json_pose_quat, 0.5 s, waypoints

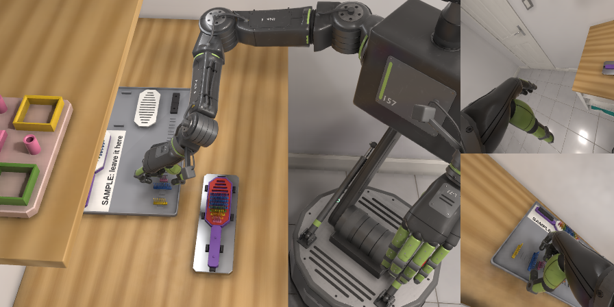R 544 -367 22, 1 0 -100, 67 -74 1, 29, tips 16 16 107, 16 77 107, 6 43 74, -10 41 66, -21 39 60. L 463 200 351, 0 0 -100, -100 0 0, 96, tips 15 12 123, 21 -106 124, 4 -106 125, -13 -107 122, -28 -104 102. Base. Camera 938 279 1087, -43 -44 -79, -70 71 -1
{"right": {"position": [0.544, -0.367, 0.022], "rotation": [0.002, 0.934, 0.358, 0.004], "gripper": 0.029, "thumb": [0.016, 0.016, 0.107], "index": [0.016, 0.077, 0.107], "middle": [0.006, 0.043, 0.074], "ring": [-0.010, 0.041, 0.066], "little": [-0.021, 0.039, 0.060]}, "left": {"position": [0.463, 0.200, 0.351], "rotation": [0.001, 0.707, -0.707, -0.001], "gripper": 0.096, "thumb": [0.015, 0.012, 0.123], "index": [0.021, -0.106, 0.124], "middle": [0.004, -0.106, 0.125], "ring": [-0.013, -0.107, 0.122], "little": [-0.028, -0.104, 0.102]}, "base": [0.000, 0.000, 0.000]}

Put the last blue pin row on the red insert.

{"right": {"position": [0.544, -0.368, 0.013], "rotation": [0.001, 0.934, 0.358, 0.003], "gripper": 0.028, "thumb": [0.016, 0.018, 0.106], "index": [0.016, 0.075, 0.107]}, "left": {"position": [0.464, 0.200, 0.351], "rotation": [0.001, 0.707, -0.707, 0.000]}}
